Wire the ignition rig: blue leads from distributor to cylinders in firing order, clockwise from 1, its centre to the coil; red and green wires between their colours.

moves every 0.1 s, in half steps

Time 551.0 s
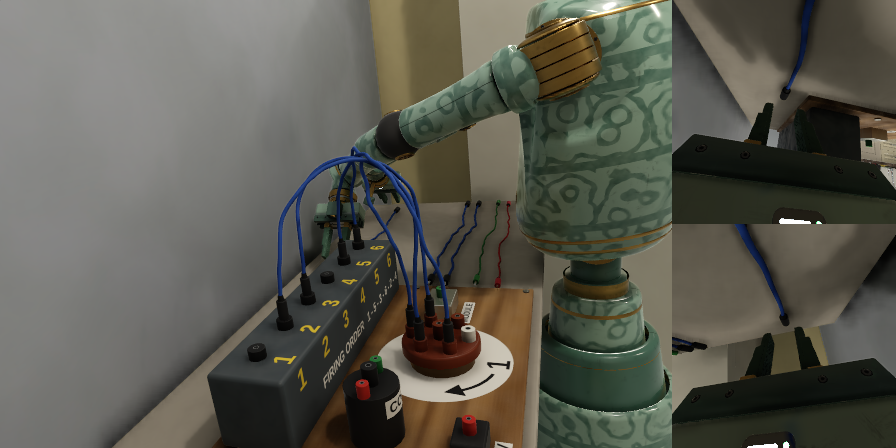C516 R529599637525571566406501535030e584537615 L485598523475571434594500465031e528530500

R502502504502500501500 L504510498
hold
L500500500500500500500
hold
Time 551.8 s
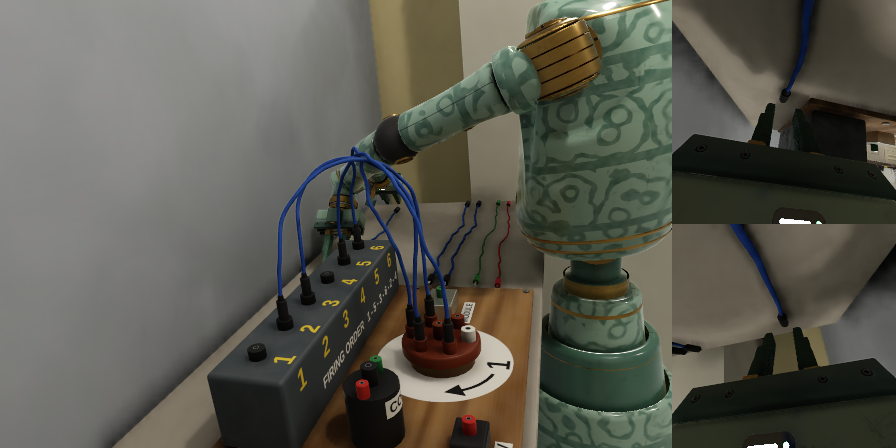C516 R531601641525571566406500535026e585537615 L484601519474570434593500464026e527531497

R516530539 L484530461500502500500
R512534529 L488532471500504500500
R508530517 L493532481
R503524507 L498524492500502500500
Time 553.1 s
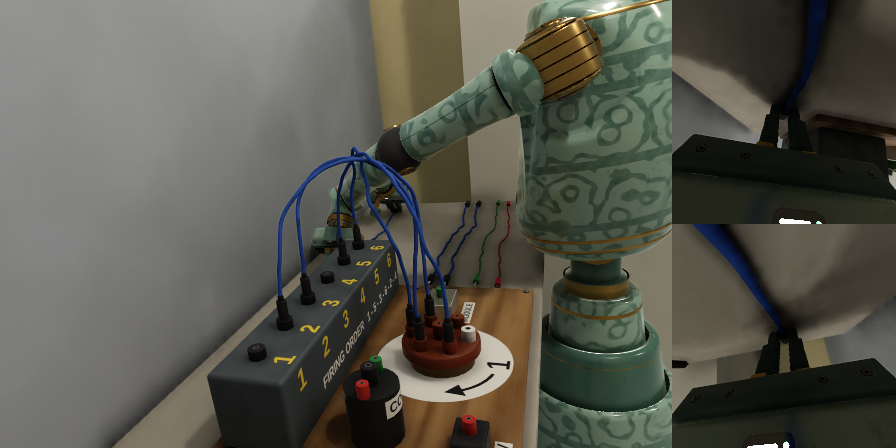C516 R533610647525570566406500535013e586541614 L481609513473570434592500461014e527536494

hold
R501492498 L502492501
R500480496 L503480502
R497464491499500502500 L501460506503498499500
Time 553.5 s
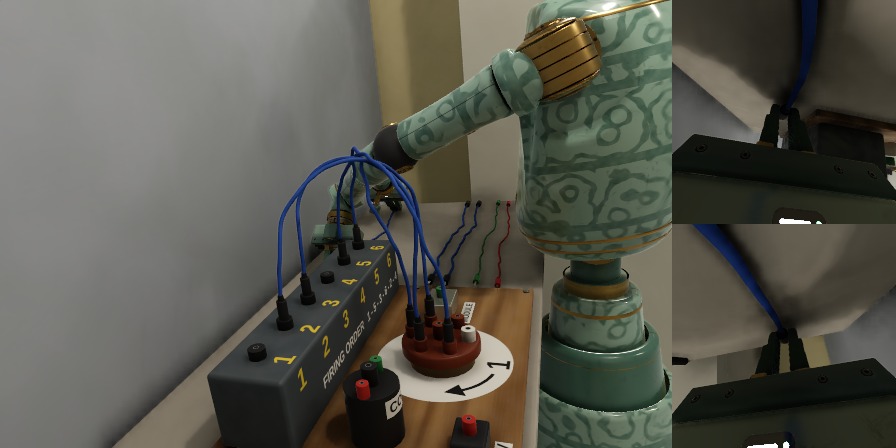C516 R533607647525571566406500535013e586540615 L482606514473571435592500462013e526535493

R495456482496500502500 L502444508504498500500
R493454474491502503500 L497428508508498498500
R491454466487502506500 L493414507515498495500
R489458457483502508500 L489406502519498493500
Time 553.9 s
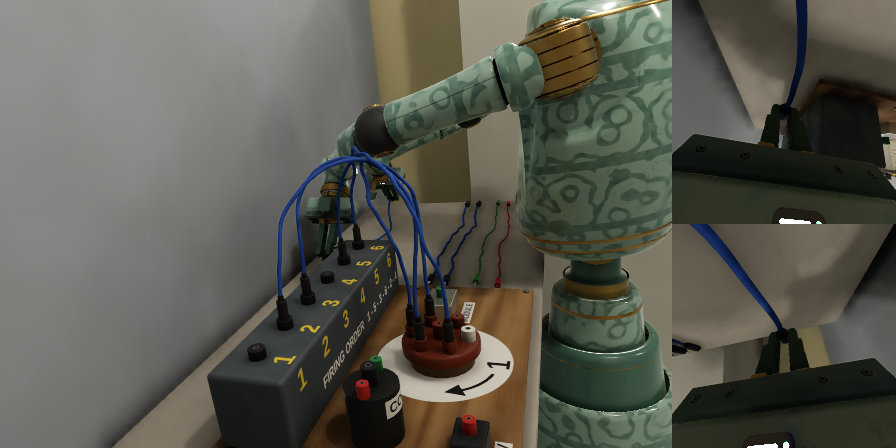C516 R531597640522577560407499536013e588536619 L481590516475577441593502462012e518525486

R489462450480502509500 L486404496522496492500
R489464443478502508500 L485404490523496491500
R490464439477502509500 L483406486524496492500
R490466431475502510500 L481408481526496493500
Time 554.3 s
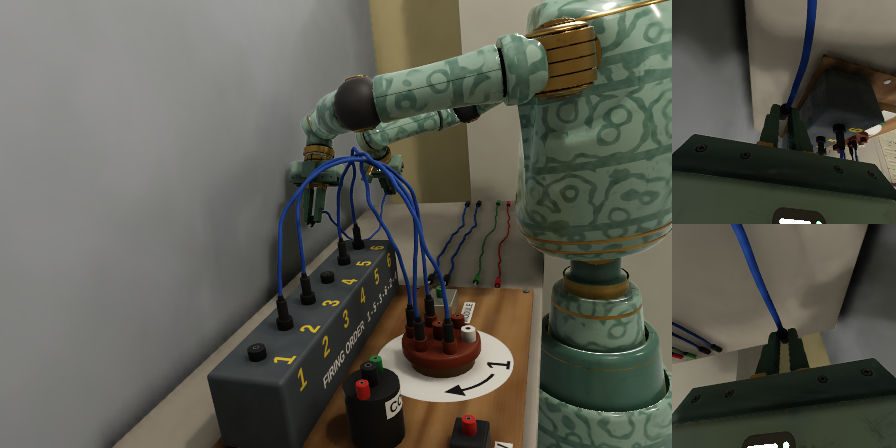C516 R528590628517587546407499537013e589533622 L477569514480587456594503465013e511511472

R489468424475502510500 L481408474527496491500
R489468417474502511500 L481412466528496490500
R489468410472500513500 L482416462530496491500
R491468404471502512500 L483418456530496491500
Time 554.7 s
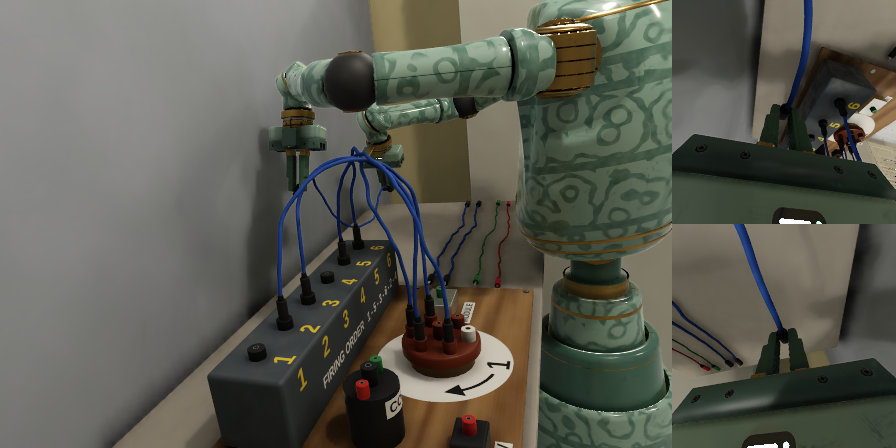C516 R526583609509596528407498538013e589530623 L473550506487596476595504468013e508501456

R493468400471502512500 L482422450530496491500
R492470397471502512500 L483430446530496491500
R491472399472502510500 L484438444529496492500
R494474410475502510500 L488450449526498493500
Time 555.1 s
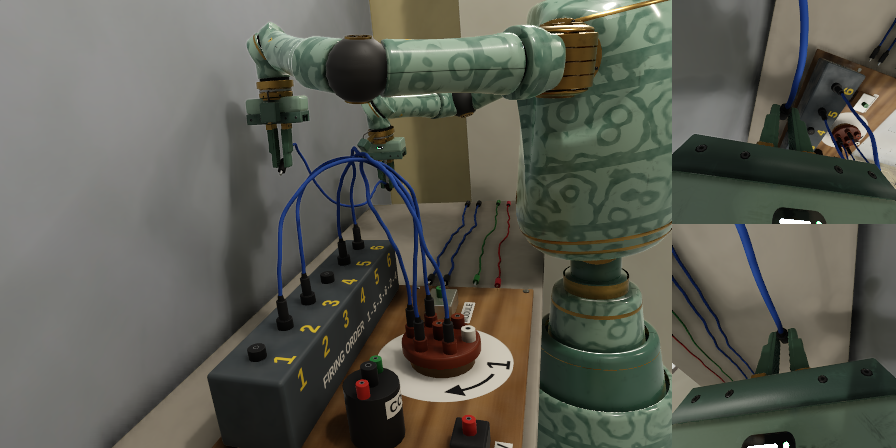C516 R524576587501600507408498540013e587529622 L469536494494600498596505472013e510496438

R497478424480500509500 L490460456522498492500
R496486443484500506500 L494470465515498495500
R497490460488500504500 L495482475509498497500
R500496481 L499492487
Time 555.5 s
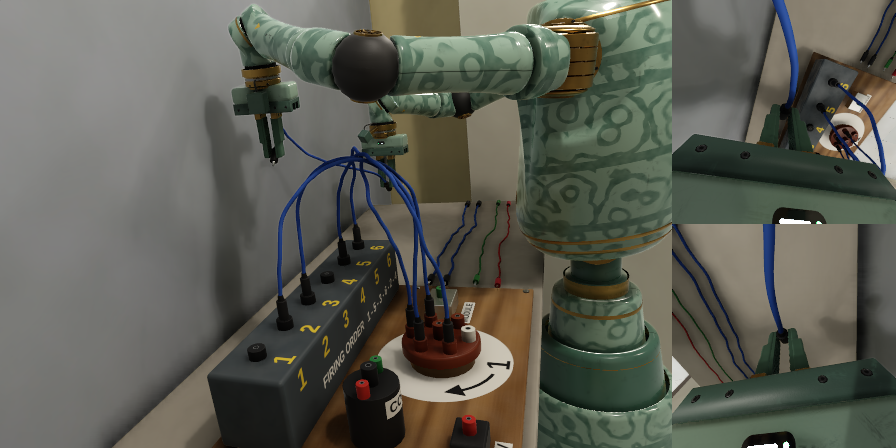C516 R524573576497600497408499540013e585529620 L468530487498600509596505474013e513496430

R502498494
hold
hold
hold
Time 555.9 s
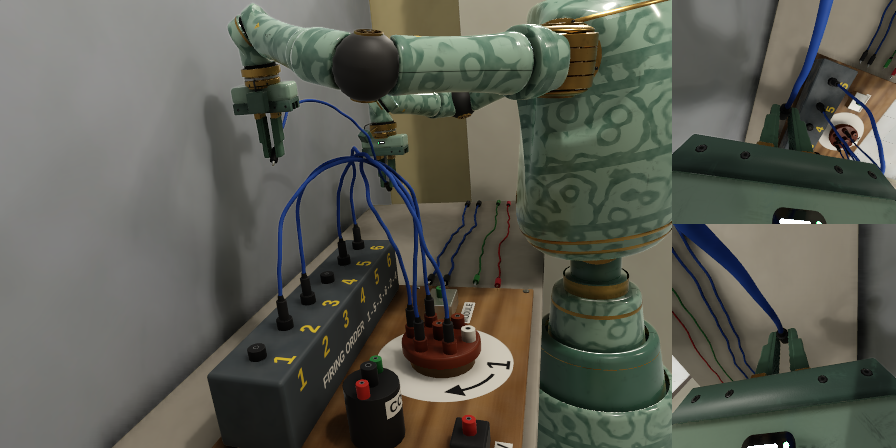C516 R524573576497600497408499540013e585529620 L468530487498600508596504474013e513496429

L500498500
hold
L502498501502500501500
hold
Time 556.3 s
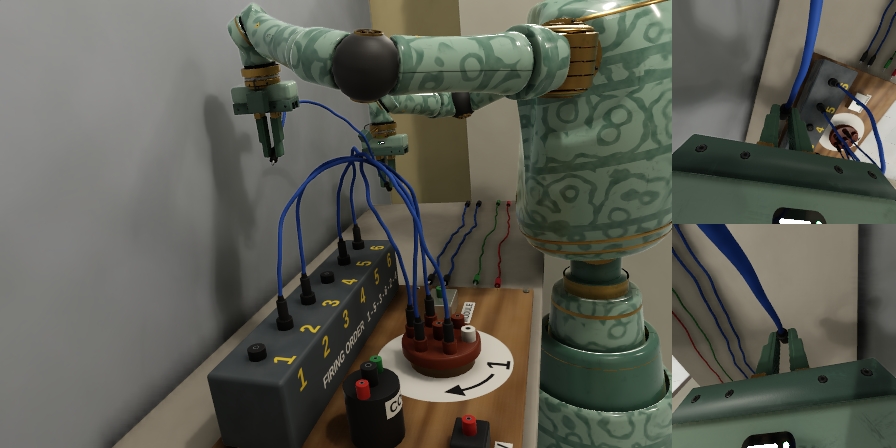C516 R524573576497600497408499540013e585529620 L468530488497600509596505474013e513496429

L501500498
hold
hold
hold
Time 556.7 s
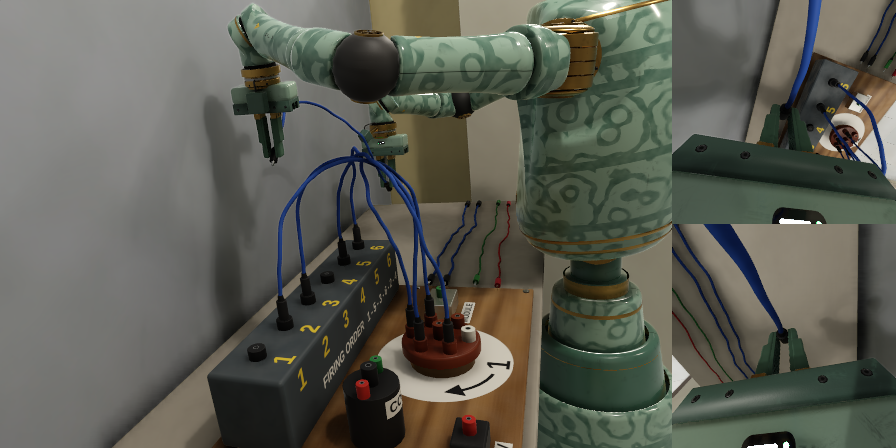C516 R524573576497600497408499540013e585529620 L468530487497600509596505474013e513496429

hold
hold
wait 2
B498503502
B495510505
